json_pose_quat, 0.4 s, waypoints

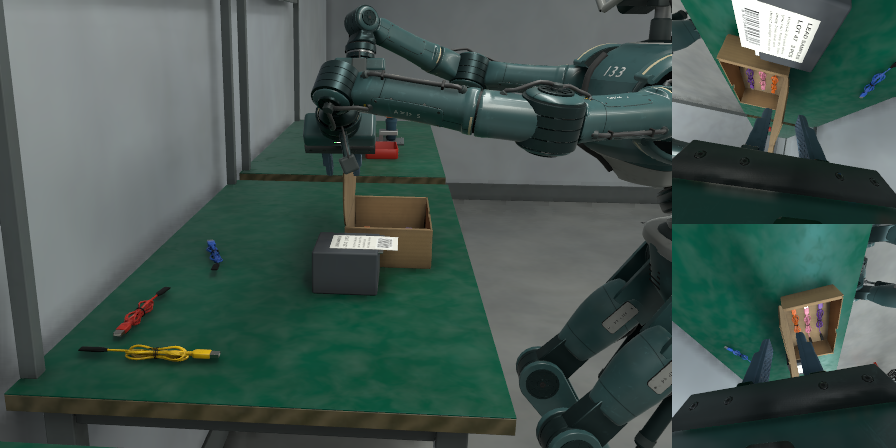R 593 -169 246, 1 34 -94, -100 1 0, 34. L 600 224 205, 0 -71 -70, 100 0 -1, 34. Base. Camera 520 1418 441, 7 -96 -27, -100 -8 0
{"right": {"position": [0.593, -0.169, 0.246], "rotation": [0.123, -0.693, 0.700, 0.119], "gripper": 0.034}, "left": {"position": [0.600, 0.224, 0.205], "rotation": [0.272, 0.651, 0.652, -0.276], "gripper": 0.034}, "base": [0.000, 0.000, 0.000]}

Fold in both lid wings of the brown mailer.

{"right": {"position": [0.595, -0.150, 0.195], "rotation": [0.124, -0.688, 0.706, 0.117]}, "left": {"position": [0.599, 0.186, 0.169], "rotation": [0.274, 0.649, 0.655, -0.274]}}
